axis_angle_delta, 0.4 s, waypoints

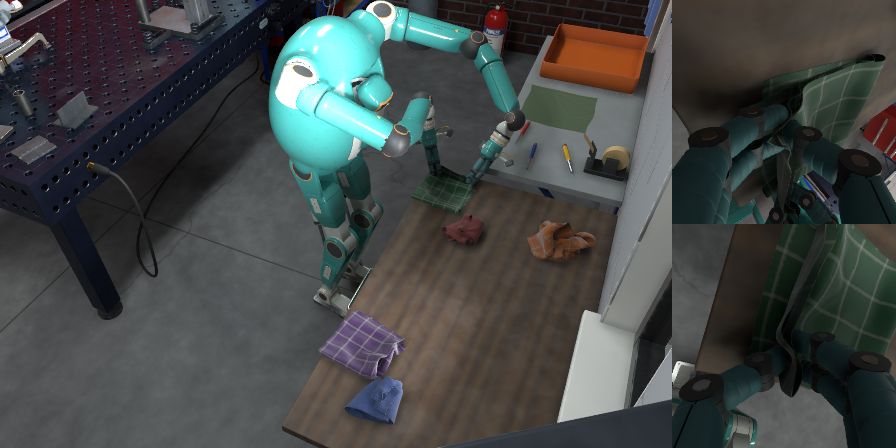R 355 54 813, 41 -24 -88, 43 -80 42, 0, tips 0 -3 142, 12 8 146, -12 9 145. L 477 69 813, -29 -56 -78, 2 -82 58, 0, tips 0 4 146, 12 -5 148, -12 -6 147. Base. Camera 970 -1381 2078, -42 58 -70, 83 55 -4

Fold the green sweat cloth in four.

right position: -0.2 0.5 0.1; rotation: 0.99 0.16 -0.03 1.2; gripper: 1.1; thumb: 0.0 -1.3 0.3; index: 0.0 0.6 0.1; middle: 0.0 0.5 0.1
left position: -0.1 0.5 0.1; rotation: 0.99 0.17 0.01 3.2; gripper: 0.3; thumb: 0.0 0.5 0.0; index: 0.0 -0.2 -0.1; middle: 0.0 -0.1 0.0
base: 0.0 0.0 0.0
